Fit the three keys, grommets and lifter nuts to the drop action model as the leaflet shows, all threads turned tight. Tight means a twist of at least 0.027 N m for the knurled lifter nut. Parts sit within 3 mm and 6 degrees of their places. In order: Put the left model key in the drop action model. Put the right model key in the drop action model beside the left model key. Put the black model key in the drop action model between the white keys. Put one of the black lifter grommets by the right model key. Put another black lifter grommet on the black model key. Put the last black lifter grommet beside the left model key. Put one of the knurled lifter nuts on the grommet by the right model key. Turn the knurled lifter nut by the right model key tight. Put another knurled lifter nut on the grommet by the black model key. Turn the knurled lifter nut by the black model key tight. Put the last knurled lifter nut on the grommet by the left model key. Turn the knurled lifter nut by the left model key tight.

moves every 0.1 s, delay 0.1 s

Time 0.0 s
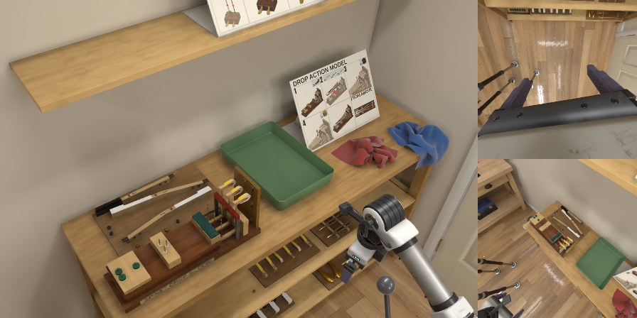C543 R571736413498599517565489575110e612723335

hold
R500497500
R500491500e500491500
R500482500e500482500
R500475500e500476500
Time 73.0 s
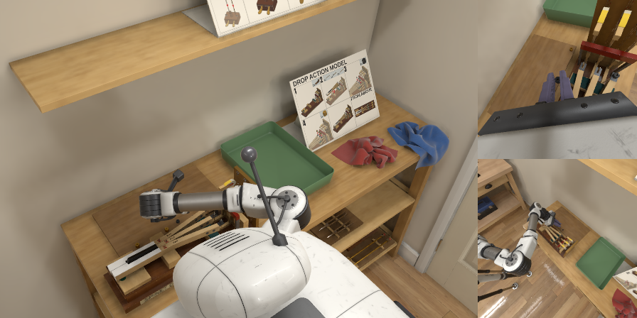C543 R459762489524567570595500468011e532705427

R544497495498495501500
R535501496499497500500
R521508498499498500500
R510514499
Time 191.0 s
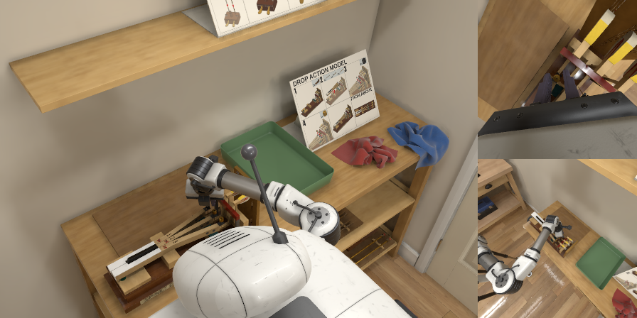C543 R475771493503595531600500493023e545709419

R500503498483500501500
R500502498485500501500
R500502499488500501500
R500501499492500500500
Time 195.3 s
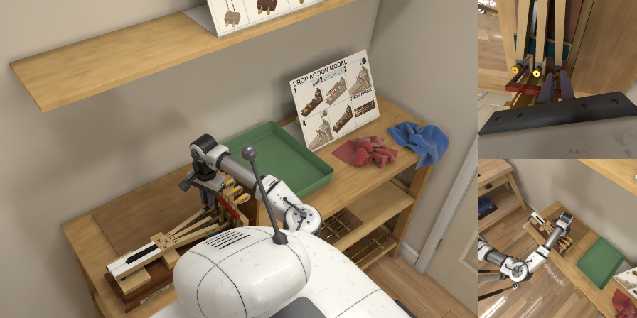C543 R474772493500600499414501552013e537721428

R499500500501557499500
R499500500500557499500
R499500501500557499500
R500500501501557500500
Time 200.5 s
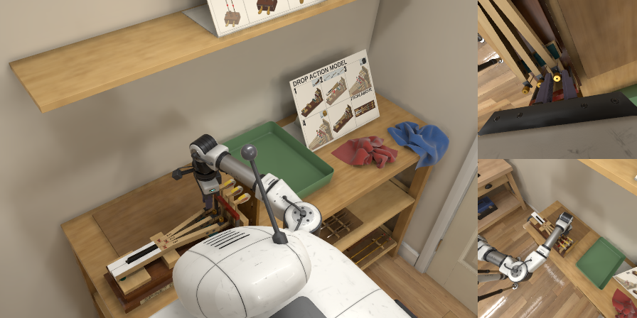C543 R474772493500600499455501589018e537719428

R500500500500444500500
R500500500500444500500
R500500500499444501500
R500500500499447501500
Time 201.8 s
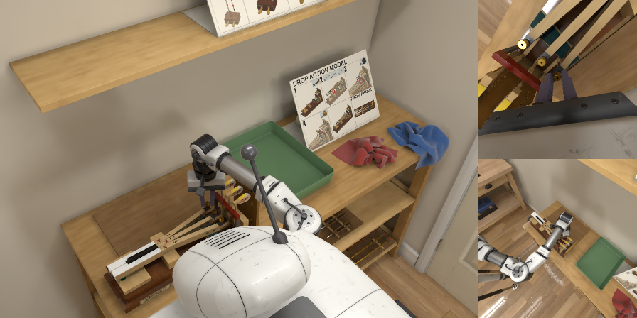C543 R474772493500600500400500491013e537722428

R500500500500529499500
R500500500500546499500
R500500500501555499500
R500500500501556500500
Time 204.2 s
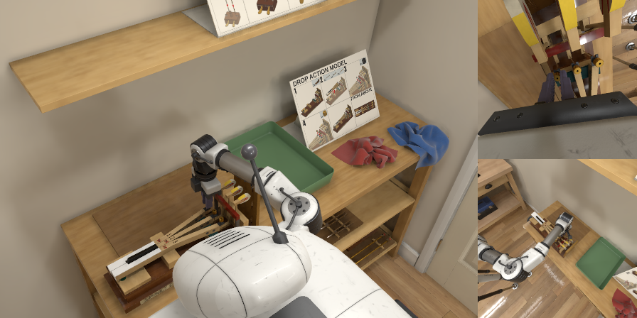C543 R474772492500600499539500408012e535708426

R501501500500556498500
R501501500500553499500
R501501500500534499500
R501501500500514499500
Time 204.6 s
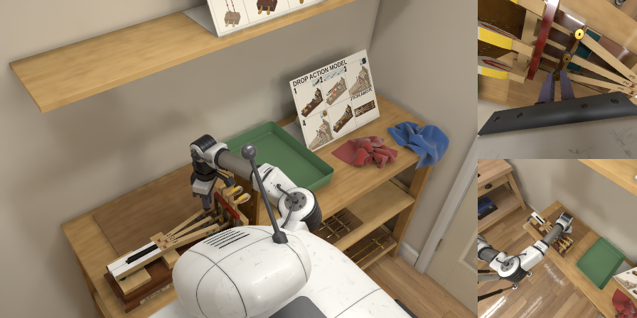C543 R474772493500600500462499407012e534703425

hold
hold
R501501500500498500514
R501501500500497500506
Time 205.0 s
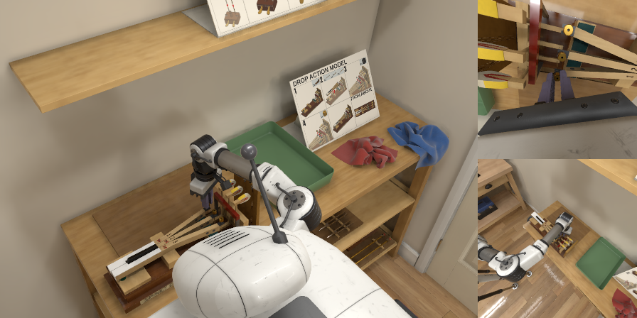C543 R474772493500600500451500413012e533702425

R501501500500493500500
R500501500500487500500
R499500500500470500500e502509502
R499499500500454500500
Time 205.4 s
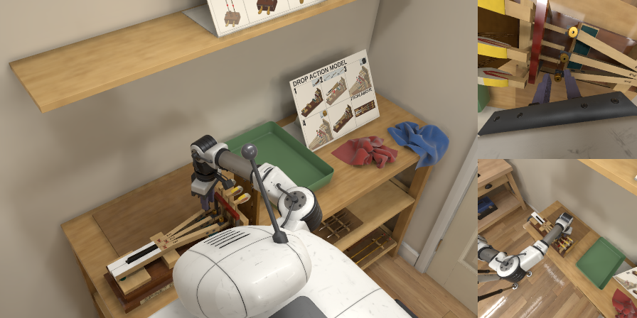C543 R474772493500600500460500408026e534703425

R500499501500446501500
R500500500499445501500
R500500500500444501500
R500500500500444501500
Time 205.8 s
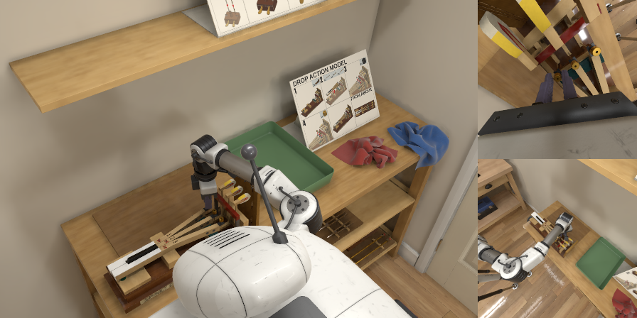C543 R474772493500600499529499404018e535707426

R500500500500444501500
R500500500500444500500
R500500500500444500500
R500500500500444501500
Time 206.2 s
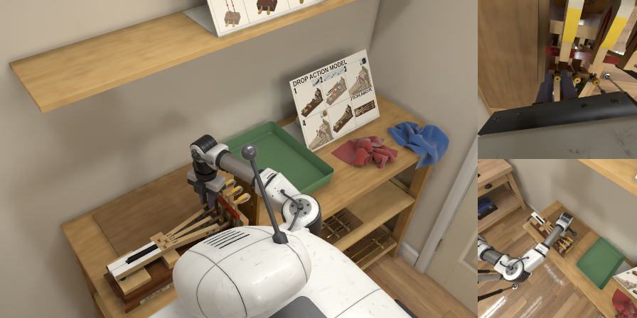C543 R474772492500600500589500454018e536711427

R500500500500444501500
R500500500500444501500
R500500501500444500500
R500500501500444500500e500510502
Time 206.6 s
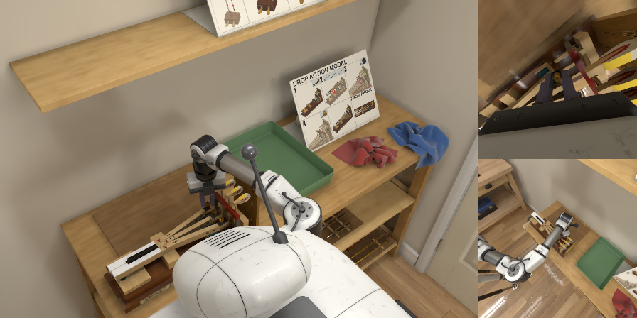C543 R474772492500600500595500532018e537714427

R499500500499444501500
R500500500499444501500
R500500500500444501500
R500500499500444501500
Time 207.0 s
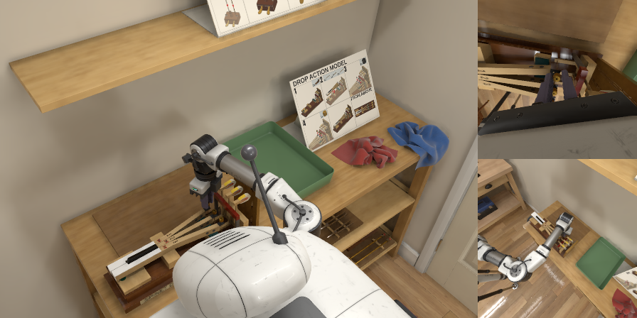C543 R474772493500600499543501590018e537718428

R500500500500445500500
R500500500500445500500
R500500500500444501500
R500500500499444501500
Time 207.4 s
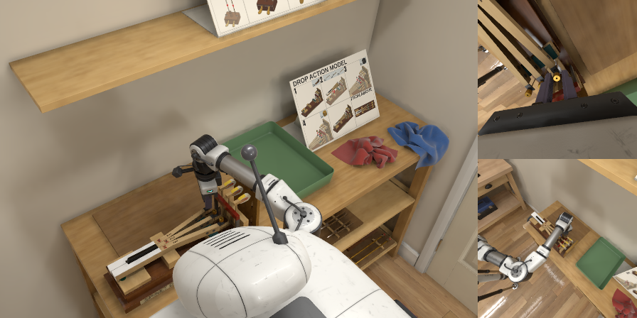C543 R474772493500600500466500594018e537720428

R500500500499444500500
R499500500500444500500
R500500500500444501500
R501500500500448501500
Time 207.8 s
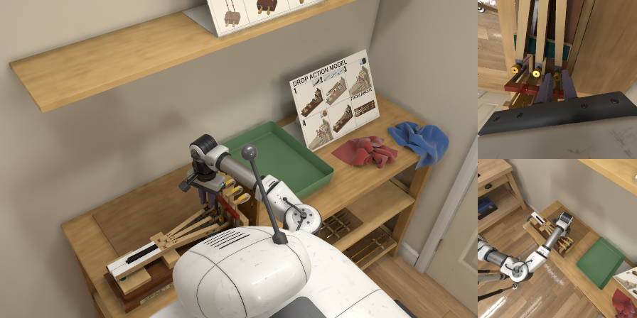C543 R474772493500600499409501541018e537721428

R501500500500466500500
R500500500500486500500
hold
hold
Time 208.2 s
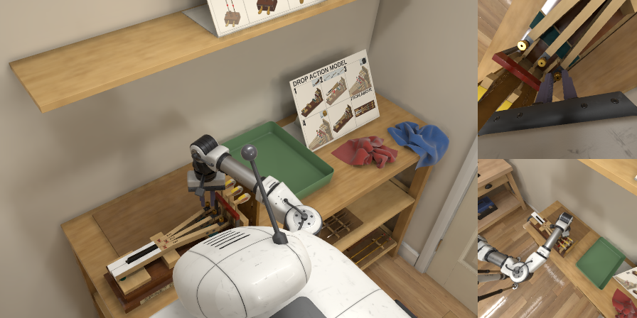C543 R474772492500600500400500492018e537722428

R500500500500502500490
R500500500500503500500
R500500500500507500500
R500500500500513500500
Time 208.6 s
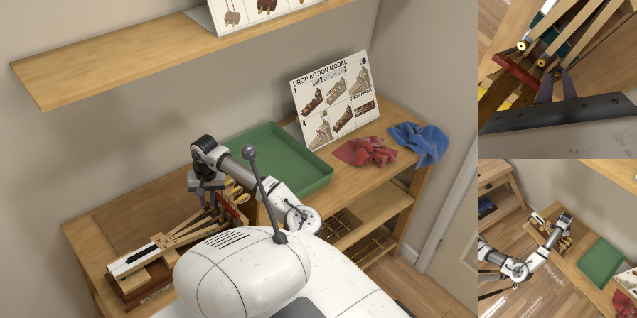C543 R474772493500600500400500494018e537722428

R500500500500529499500
R500500500500545499500
R500500500500554499500
R500500500500556500500e500498500
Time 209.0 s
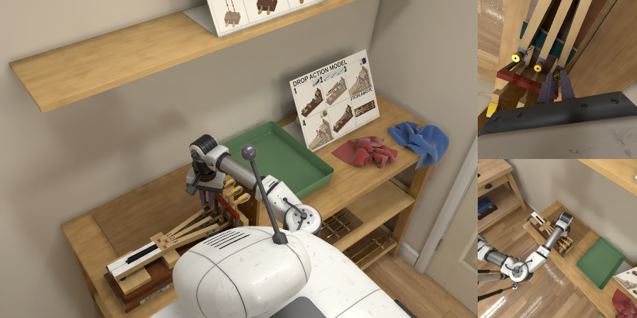C543 R474772492500600499405501532013e537721428

R500500500501556499500
R500500500501556499500
R500500500500556499500
R499501501500556500500
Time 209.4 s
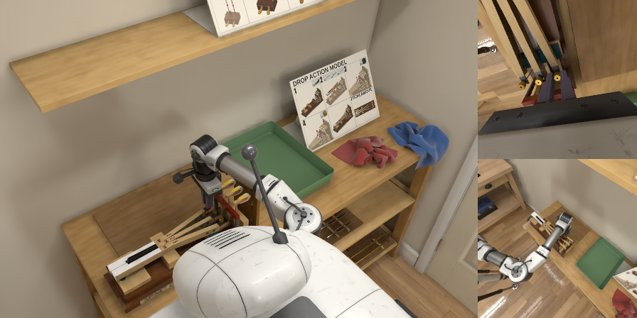C543 R474772492501600500457500590013e537720428

R499501501501556500500
R499501501501556499500
R500501501500556499500
R500501501500556499500
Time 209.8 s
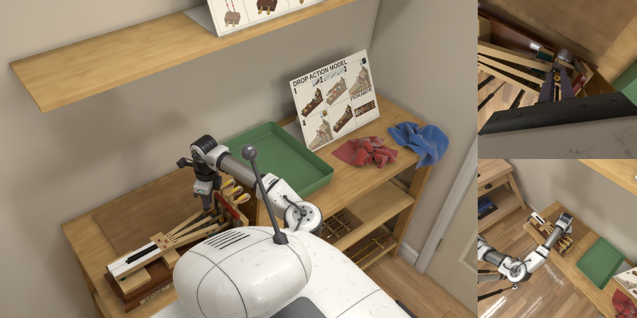C543 R474772492500600499535500594013e537717427

R500501501501556499500e500496499
R500501501501556499500
R500501501501556499500
R500501501501556499500
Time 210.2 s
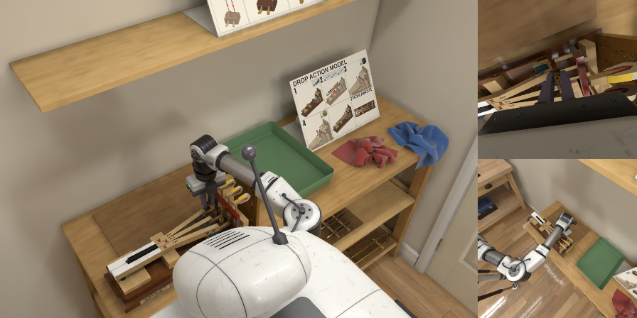C543 R474772492500600499591500540013e537715427

R500501501501556499500
R500501501500556499500
R500501501500556499500
R500501501500556499500
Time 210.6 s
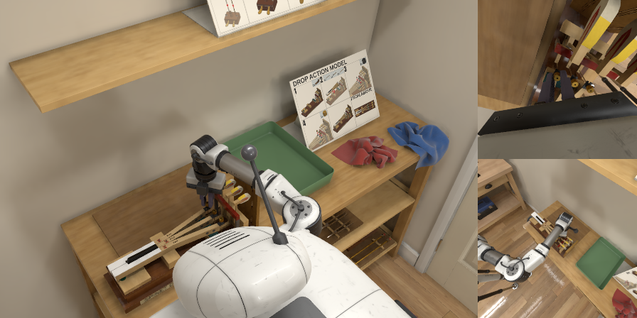C543 R474772492500600499593500463013e536712427

R500501501501556499500
R501501501501556499500
R501501501500556499500e498493499
R500501500500556499500
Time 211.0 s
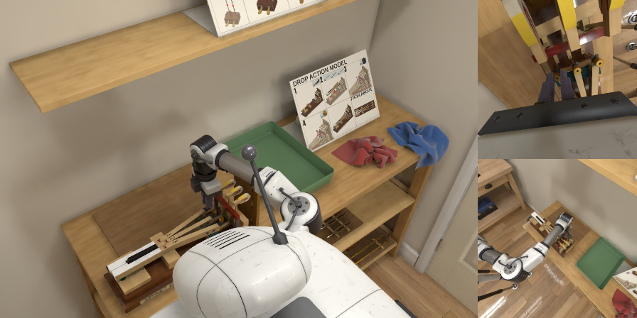C543 R474772492500600500538500407013e535708426

R500501500500556499500
R500501500500553499500
R500501500500534499500
R500501500500513500500
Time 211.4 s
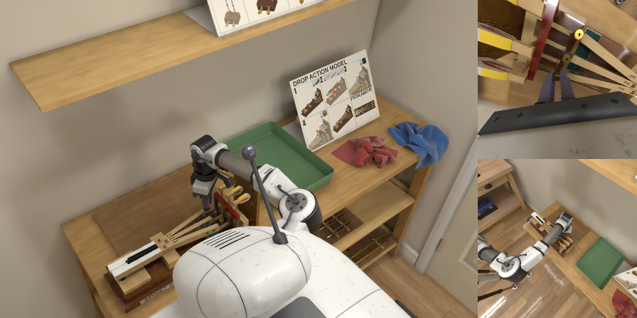C543 R474772492500600500461500408012e534704426

R500501500500502500500
hold
hold
R500501500500499500514
R500501500500497500506
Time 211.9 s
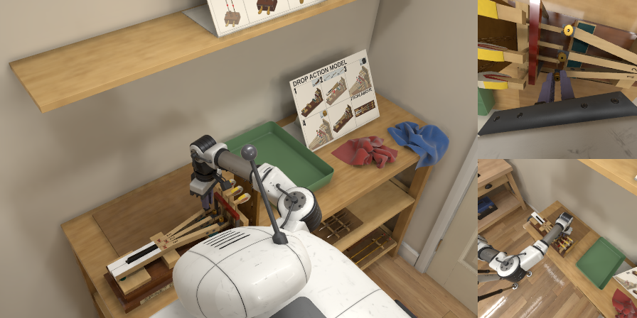C543 R474772492500600500451500413012e534703425

R500501500500493500500
R500501500500486500500
R500501500500470501500
R500500501500455501500
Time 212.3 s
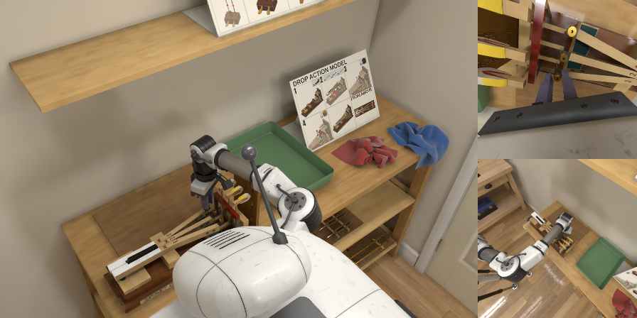C543 R474772492500600500460500409018e534704426

R500500501500447500500
R500500500500445500500
R500499500499444501500e504514502
R501500500499444501500
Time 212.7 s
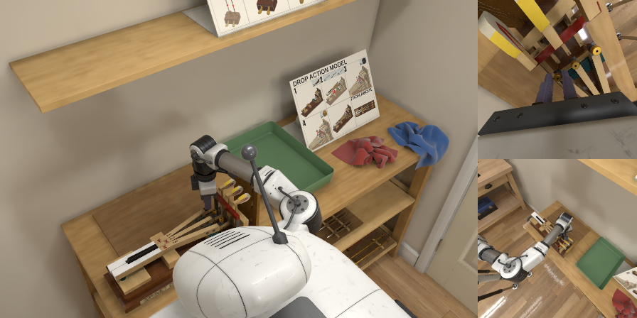C543 R474772493500600500528500404018e535707426

R500500500500445501500
R500500500500445500500
R500500500500444500500
R500500500500444501500
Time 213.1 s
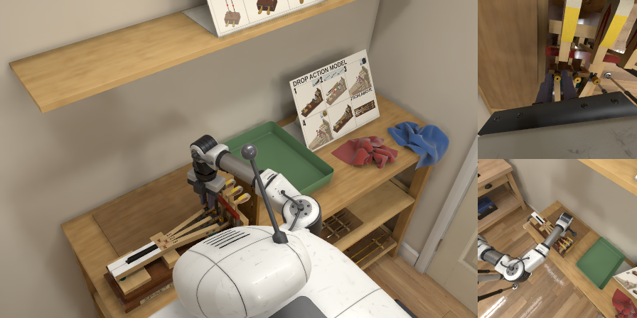C543 R474772493500600499588500452018e536712427

R500500500500445501500
R500500500500445501500
R499500500500444501500
R500500500500444501500
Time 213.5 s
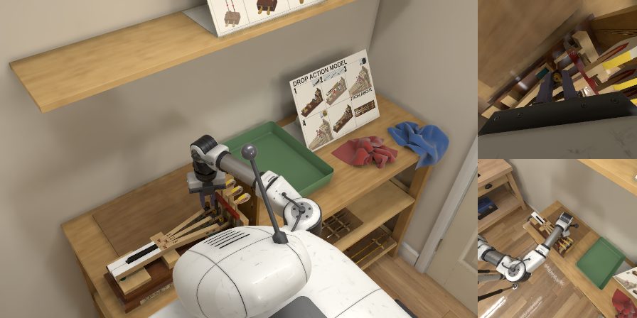C543 R474772493500600500596500529018e537715427

R500500500500445500500
R500500500500445500500
R499500500499445501500
R500500500499445501500
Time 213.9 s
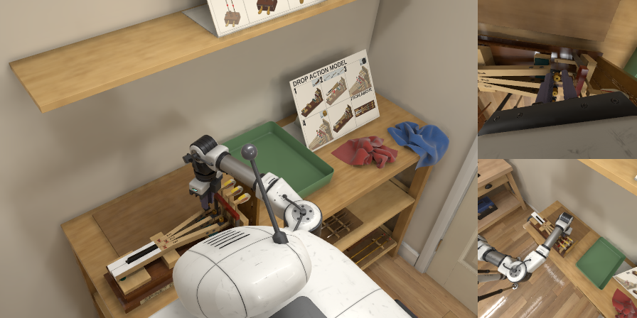C543 R474772492500600500546500589018e537717427

R500500500500444501500
R500500500500444500500
R500500501500445500500
R500500501500445501500
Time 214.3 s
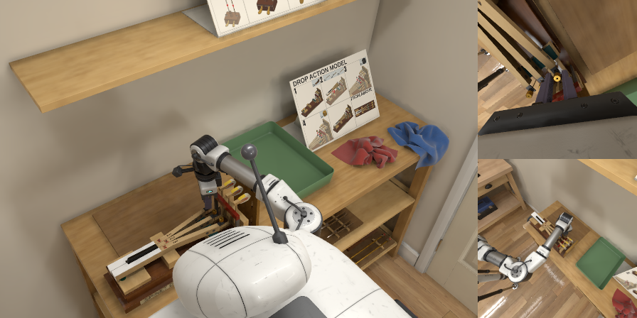C543 R474772492500600500469500595018e537719428

R500500500500444501500
R500500499500444500500e500507501
R500500500500445500500
R500500500499448500500
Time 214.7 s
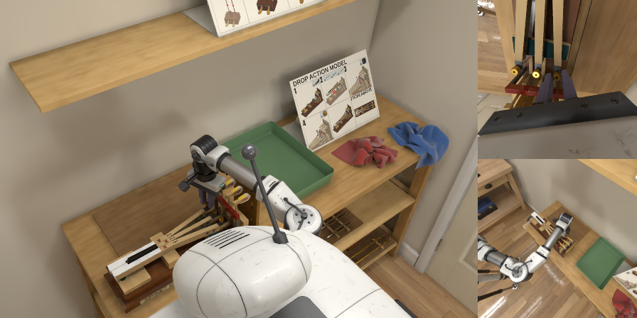C543 R474772493500600500416500554018e537722428

R500500500499466500500
hold
hold
hold
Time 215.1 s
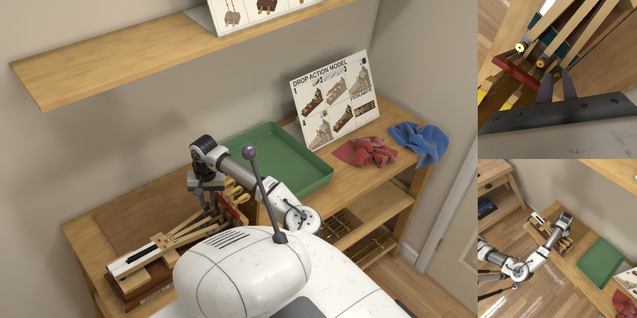C543 R474772493500600499400500497018e537723428

R500500500500501500490
R500500500500503500500
R500500500500507500500
R501500500500513500500
R500500500500529500500
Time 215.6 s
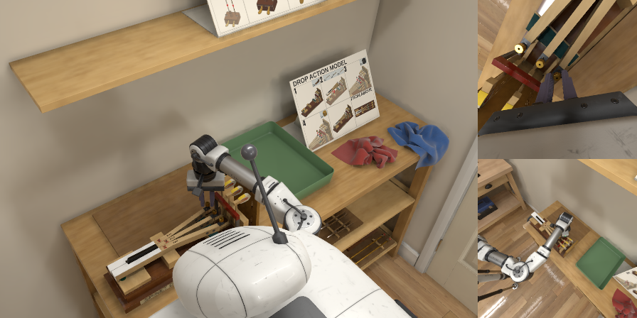C543 R474772493500600499400500500018e537723428

R500500500501545500500
R500500500501554499500
R500500500500555499500
R500500500500555499500
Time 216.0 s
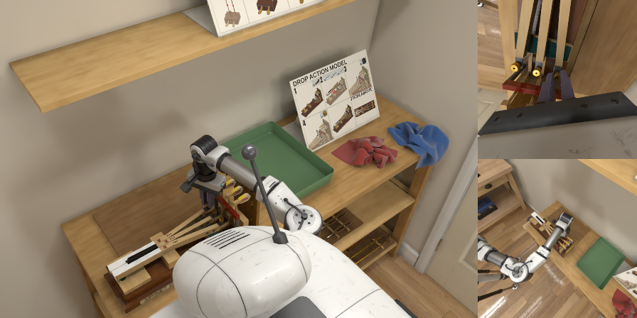C543 R474772493500600500416500555013e537721428

R500500500500555500500
R499500500501556500500
R499500500500556499500
R499500501500555499500
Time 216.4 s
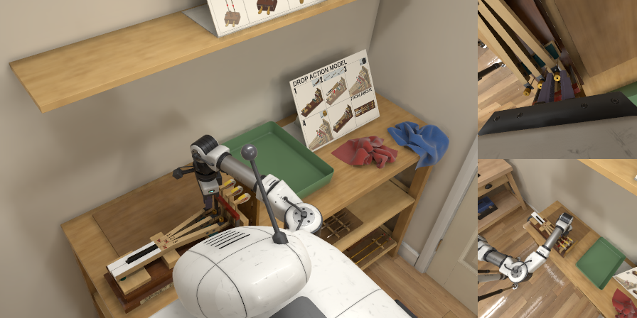C543 R474772492500600499470501595013e537719428

R499500501500555499500e499498500
R499500501501555499500
R499500501501556499500
R499500501501556500500
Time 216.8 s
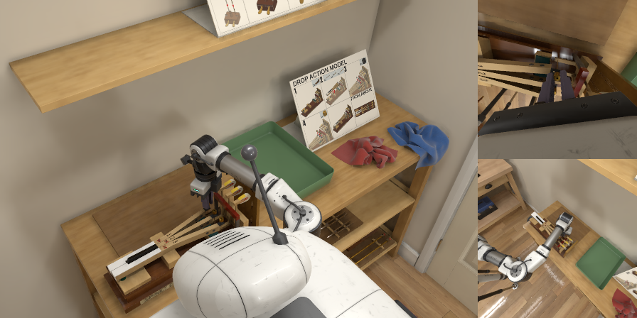C543 R474772492500600499547501588013e537718428

R500500501501555500500
R500500501501555499500
R500501501501556499500
R500501501501556499500
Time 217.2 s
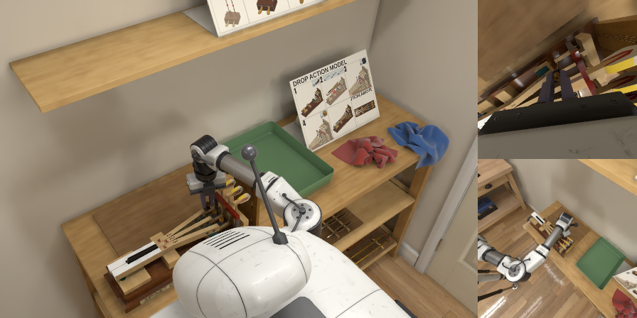C543 R474772492500600499598500520013e537715427

R500501501500555499500
R500501501500555499500
R500501501500556499500
R501501501500556499500
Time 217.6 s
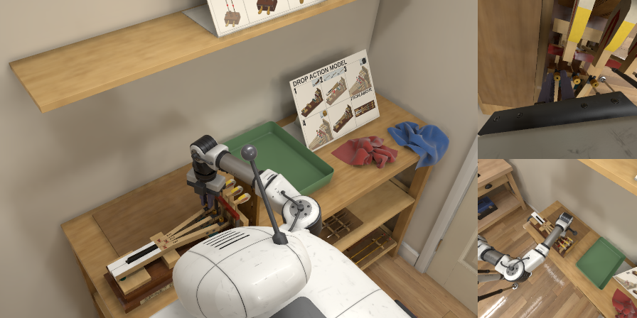C543 R474772492500600499583500444013e536712427

R501501501500555499500
R501501501500555498500
R501501501500556498500e497491499
R501501500500556499500
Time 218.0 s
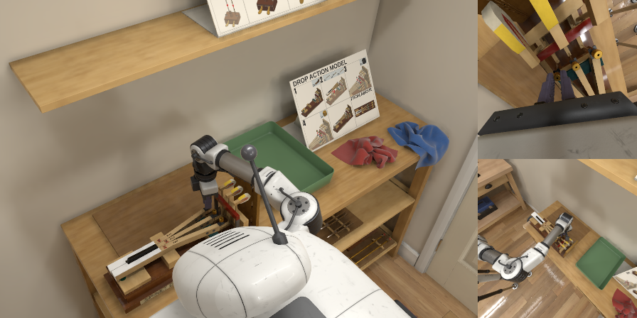C543 R474772492500600499518500402013e535707426

R501501500500552499500
R501501500500533499500
R501501500500513499500
hold
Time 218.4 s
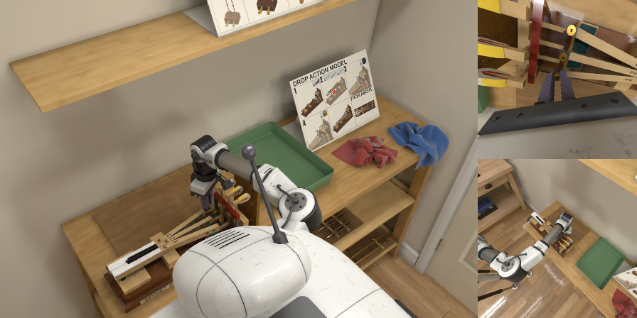C543 R474772493500600500453500412013e534704426

hold
R501501500500499500514
R501501500500497500505
R501501500500493500500
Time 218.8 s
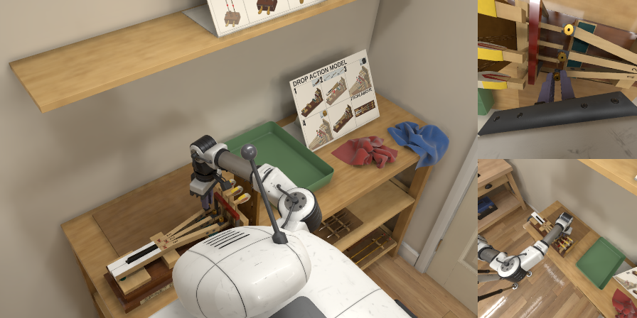C543 R474772493500600500451500413013e534704426

R501501500500486500500
R500500500500470500500
R500499500500454500500
R500500500499445500500
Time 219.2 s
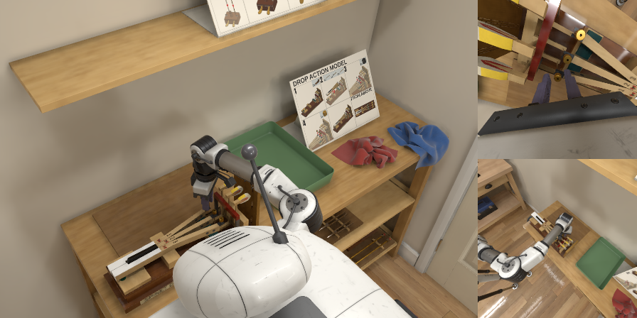C543 R474773493500600500480500402027e535705426

R500500500499443501500e503515503
R500500500500443501500
R500500500500443501500
R500500500500443501500
